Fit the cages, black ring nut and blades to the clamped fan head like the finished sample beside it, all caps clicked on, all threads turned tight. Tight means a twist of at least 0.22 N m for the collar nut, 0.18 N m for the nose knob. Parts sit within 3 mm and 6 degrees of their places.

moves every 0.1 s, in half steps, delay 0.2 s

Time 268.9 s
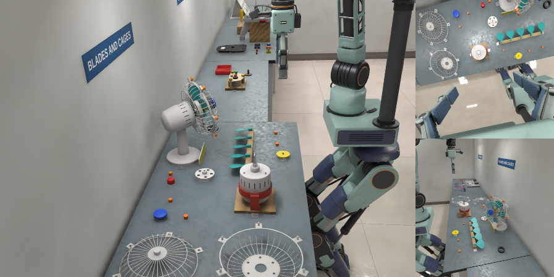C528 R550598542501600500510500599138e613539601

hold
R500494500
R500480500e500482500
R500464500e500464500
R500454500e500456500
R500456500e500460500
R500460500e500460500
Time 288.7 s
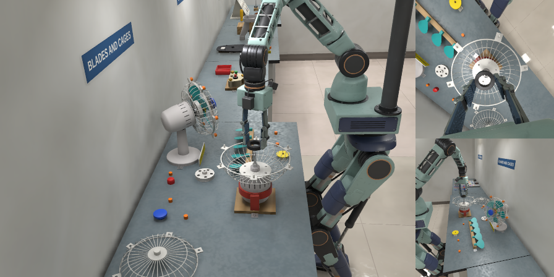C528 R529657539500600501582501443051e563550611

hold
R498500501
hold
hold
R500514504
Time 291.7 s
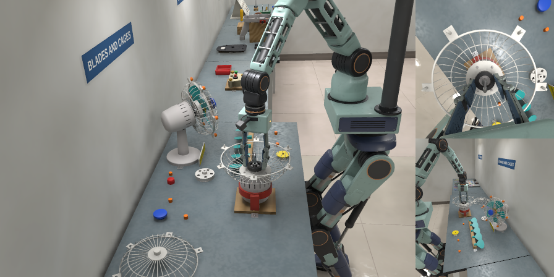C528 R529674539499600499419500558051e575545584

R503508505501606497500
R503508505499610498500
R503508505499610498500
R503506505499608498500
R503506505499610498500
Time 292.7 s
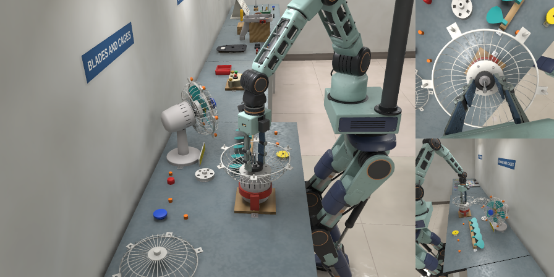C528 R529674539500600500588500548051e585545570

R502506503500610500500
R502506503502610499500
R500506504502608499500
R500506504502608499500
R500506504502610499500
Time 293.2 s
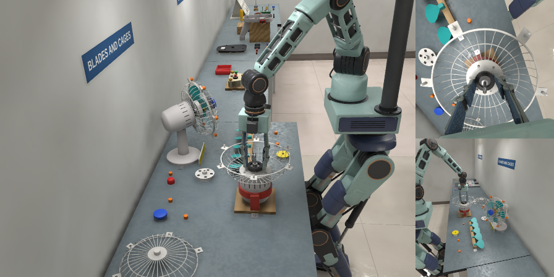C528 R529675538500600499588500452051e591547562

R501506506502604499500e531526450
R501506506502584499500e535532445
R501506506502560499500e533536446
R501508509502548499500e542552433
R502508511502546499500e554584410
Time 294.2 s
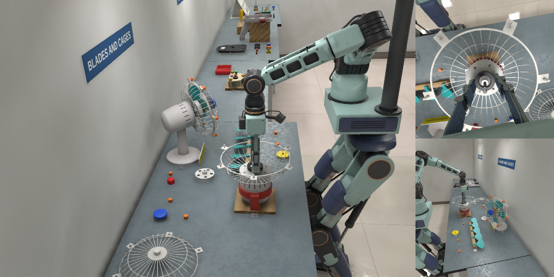C528 R529675538499600499496499400051e609571533

R501506509503500498515
hold
R501504506
hold
R501500497501494502500
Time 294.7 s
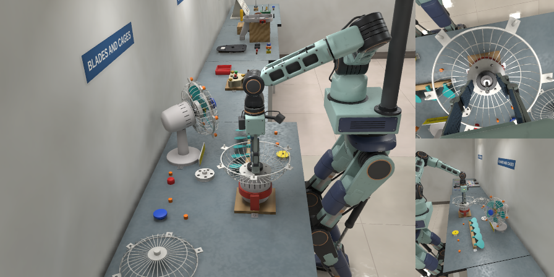C528 R529675539500600500496500400066e609572533

R500500500500456500500e499490505
R500500500500414500500
R498500501500396500500
R500500500502392499500e487470521
R500500500502392499500
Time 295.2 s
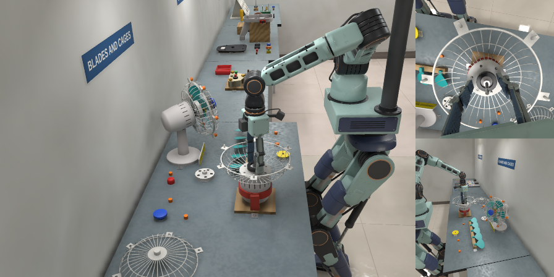C528 R529675539500600500547500412066e608567536

R499500498500392500500
R499498498499394498500e485472525
R500498500499394498500
R502500499500394500500
R500500500500394500500
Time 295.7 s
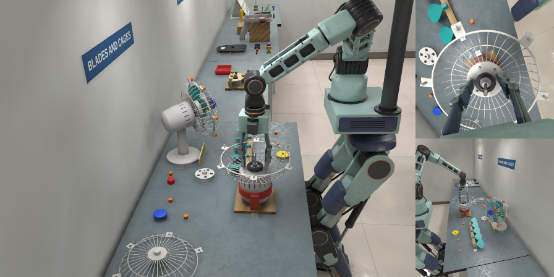C528 R529675539500600500600500493066e603560543

R500500500502392499500e481478527
R500500500502394499500
R500500500500394500500
R500500500500392500500e480480528
R500500500499394498500
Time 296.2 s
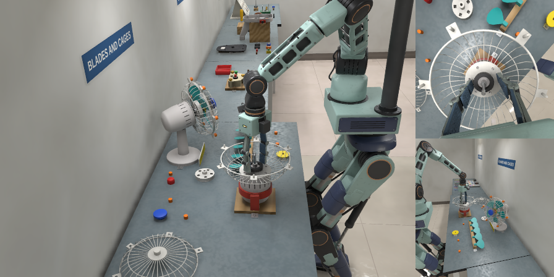C528 R529675539500600500559500581066e598553552

R499500498500394500500
R498498501500394500500
R500498500502392499500e481488527
R502500499502394499500
R501500497500394500500
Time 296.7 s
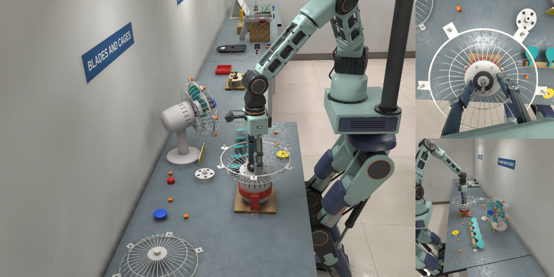C528 R529675539500600500463500593066e592548560

R500500500500394500500e481490527
R500500500500394500500
R500500500500394500500
R498500501502392499500
R500500500502394499500e483498522
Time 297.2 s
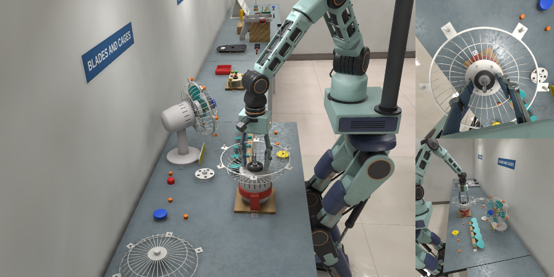C528 R529675539499600500402499518066e586545568

R502500499500394500500
R502500499500394500500
R500500500500394500500
R499500498500394500500
R500500500500400500460e484500521
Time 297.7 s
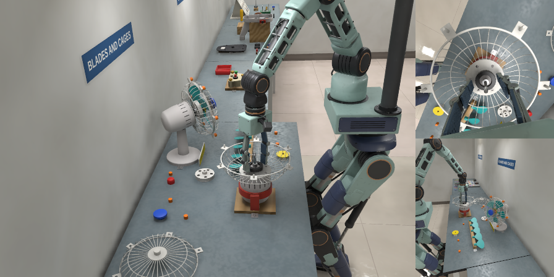C528 R529675539500600500432500427066e581545575

R500500500500438500460
R500500500500478500460
R500500500500496500460
R500500504502502499490
R500500504502502499490
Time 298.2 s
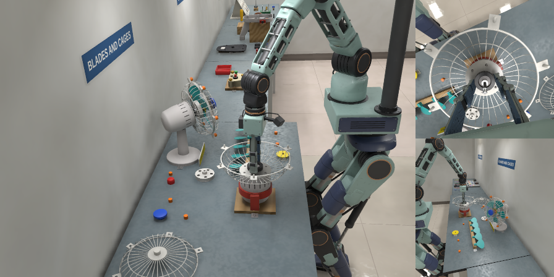C528 R529675539499600500474499403052e579545578

R500500504500510500490
R500502504502546499500
R500502504502586499500
R500502504500608500500
R500502504500612500500
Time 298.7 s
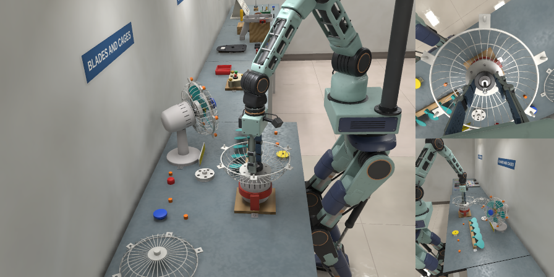C528 R529675538500600500445500416052e580545576

R500502504500612500500e521504469
R501502506500610500500
R501502506500612500500
R501502506500612500500e523506468
R501502506500610500500
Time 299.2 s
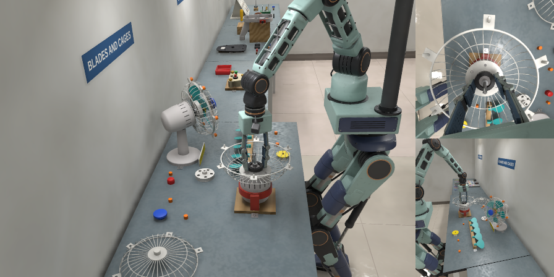C528 R529675538500600500400500502052e585545569

R501502506502610499500
R501502506502612499500
R501502506502610499500e524514465
R501502506500610500500
R501502506500612500500
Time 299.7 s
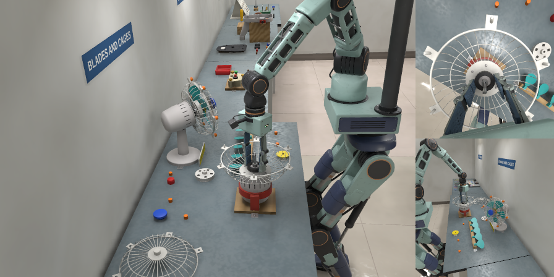C528 R529675538499600500448500585052e591548561

R501502506499610498500
R501502506499608498500e520518467
R502502508500610500500
R502502508500610500500
R502502508500610500500
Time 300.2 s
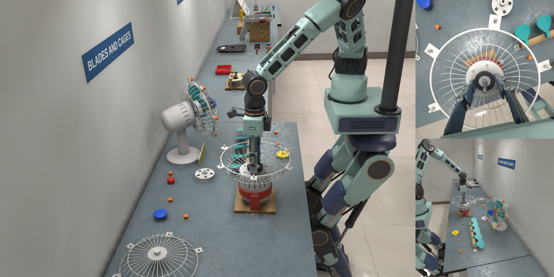C528 R529676538500600500545500589052e597552552

R502502508500612500500e524526465
R502502508501610502500e525528464
R502502508501610502500e524528465
R502502508501610502500e523530468
R502502508503608501500e523532468
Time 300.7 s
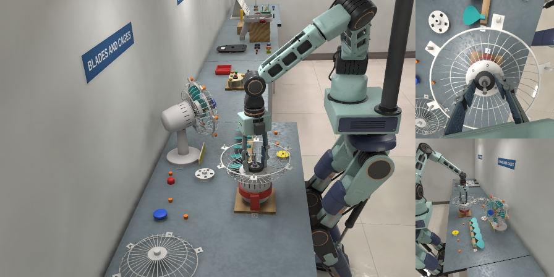C528 R529676538500600499600500509052e602559544

R502502508503610501500e521534469
R502502508503610501500e519534470
R502502508503612501500e518536471
R502502508503610501500e517536474
R502502508503612501500e515538475
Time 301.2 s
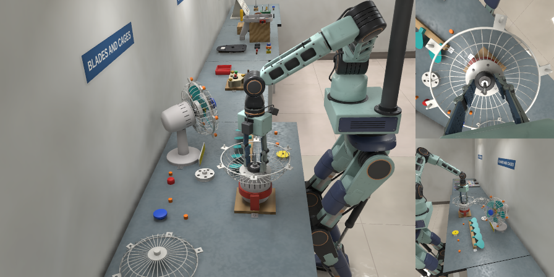C528 R529676538500600499561499421052e607567537

R502502508502602499500e512534477
R501502509502566499500
hold
hold
hold
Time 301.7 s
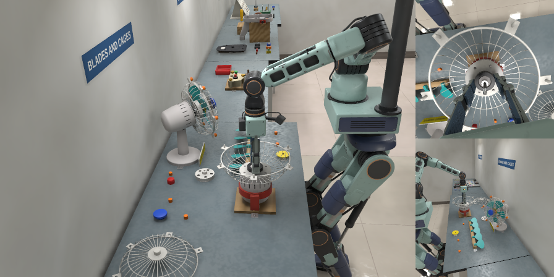C528 R529676538500600499497499400052e609573533

R502502508502502499514
hold
hold
hold
R500500500
hold
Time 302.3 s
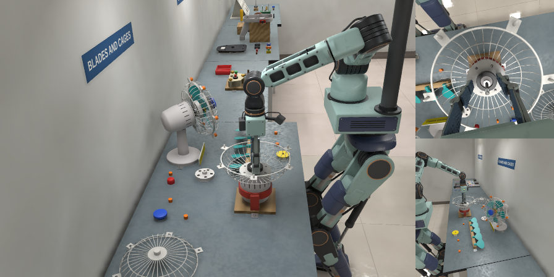C528 R529676539500600500496500400066e609573533

R500500500500476500500
R500500500500434500500
R500498500500404500500e490474518
R497498499500394500500
R499500498500390500500
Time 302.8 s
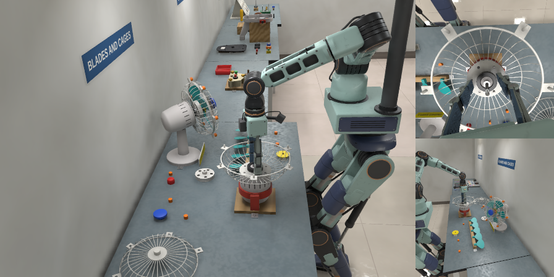C528 R529676539500600500528500404066e608569535

R500500500500394500500
R502500499500392500500e488472523
R500500500502392499500
R499500498502392499500
R500498500500392500500
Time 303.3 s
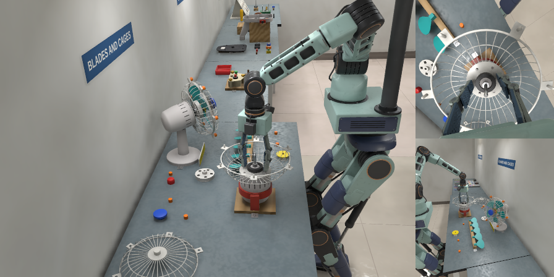C528 R529676539500600500596500473066e604561541

R500498500500394500500e482474529
R500500500500392500500
R499500498500392500500
R500500500501392497500e480480528
R500500500501394497500
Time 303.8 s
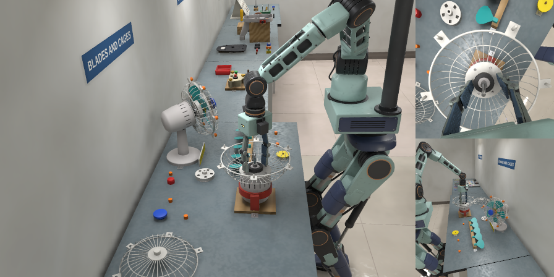C528 R529676539500600500574500567066e598554550

R499500498500394500500
R500498500500392500500
R500498500500394500500e481486527
R500500500500396500500
R500502500502394499500
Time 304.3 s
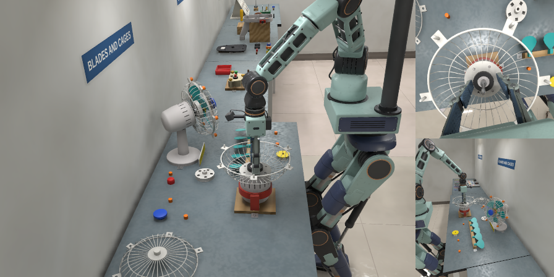C528 R529676539500600500482500598066e593549558

R500500500502394499500
R500500500500394500500e481492527
R500500500500394500500
R502500499500392500500
R500498500500392500500
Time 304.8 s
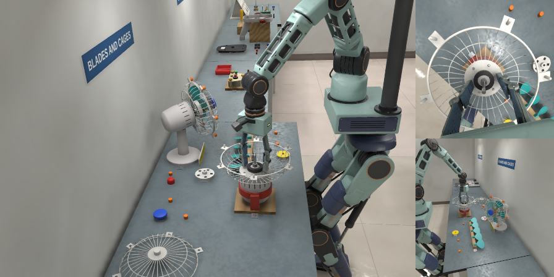C528 R529676539500600500408499539066e587546566

R500500500502394499500
R499500498502392499500e481498523
R499500498500394500500
R500500500500396500500
R501500502500394500500
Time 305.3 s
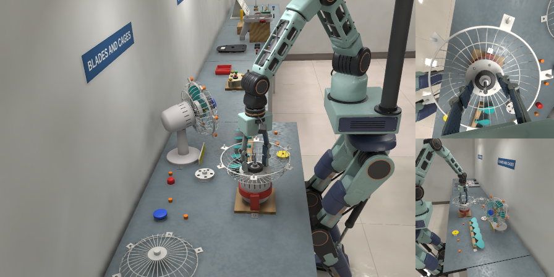C528 R529676539500600500419500442066e582545574

R500500500500416500460e487500517
R500500500500458500460
R502500499500490500460
R500500500500500500460
R500500504501502497490
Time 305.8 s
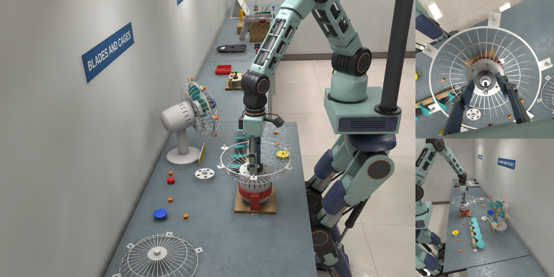C528 R529676539499600500474500403051e579545578

R500500504502502499490
R500500504500526500490
R500502504500568500500
R500502504500598500500
R500502504500608500500
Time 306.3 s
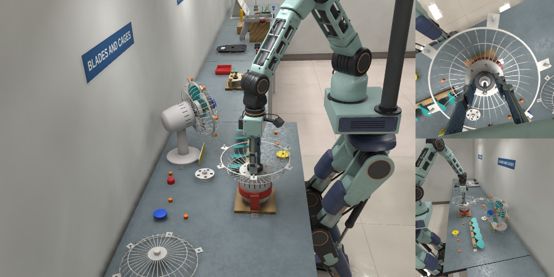C528 R529676539500600500461500408050e580545576

R500502504500610500500e521504469
R500502504500610500500
R501502506500610500500
R501502506500610500500
R501502506500612500500e525508467
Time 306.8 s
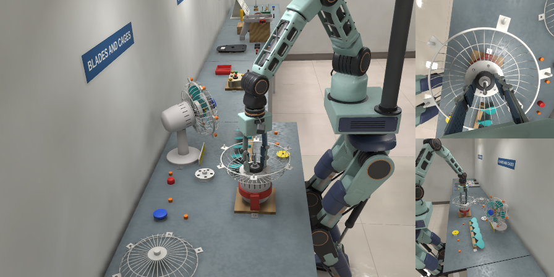C528 R529676538500600500402500482050e585546569

R501502506500610500500
R500502504500610500500
R499502503502612499500
R499502503502612499500
R498502504500608500500e524516462
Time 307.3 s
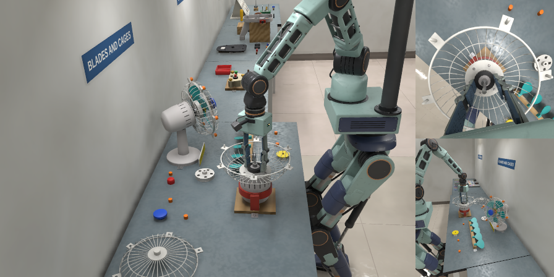C528 R529676539500600499433501574048e590548562

R499502505500610500500
R497502506500612500500
R497502506500612500500
R498502508500610500500
R498502508500610500500e522524466
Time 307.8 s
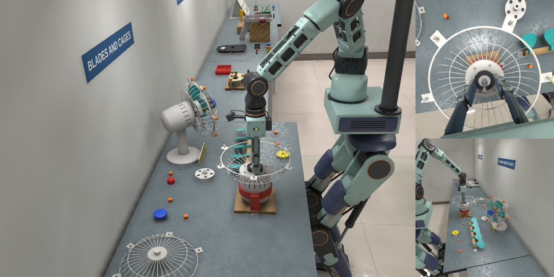C528 R529676538500600500526500596048e596552553

R499502510500610500500
R499502510501612502500
R500502512501610502500
R500502512501608502500e521530469
R501502513501612502500e522534466
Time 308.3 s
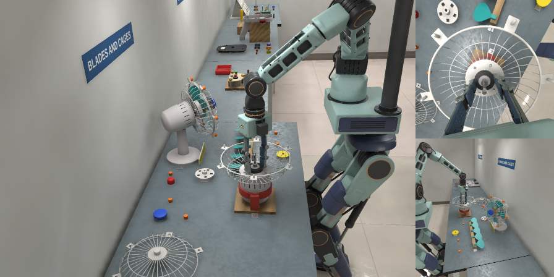C528 R529676538500600500596500529048e601558545

R503502512501610502500e521532469
R503502512503608501500e520532472
R503502512503610501500e519534473
R504502511503610501500e517534474
R504502511503610501500e517534474
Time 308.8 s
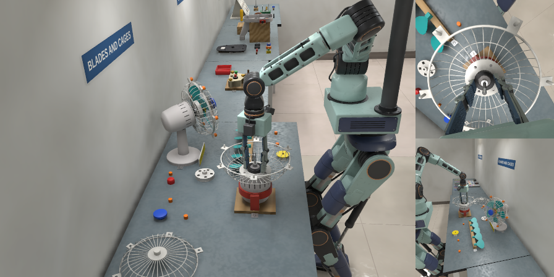C528 R528677538500600499576499435048e606567537

R504502511502612499500e515536475
R506502510502586499500
R503502510503548501490
R501502509503520501460
R498502508502510499490
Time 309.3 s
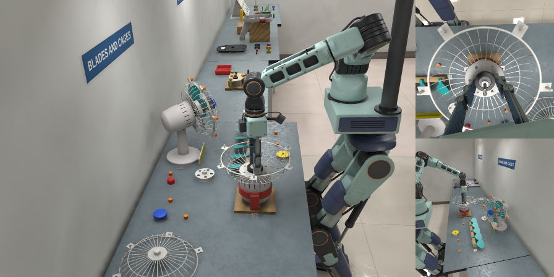C528 R529677538500600499501499400051e610573532

R498502508502508499490
R498502508502508499490
hold
hold
R498502508503508501515
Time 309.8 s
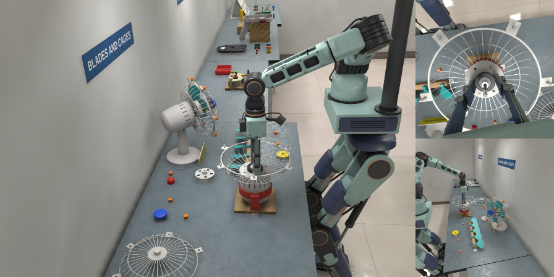C528 R529677538500600499499499400051e609573533

hold
hold
hold
hold
hold
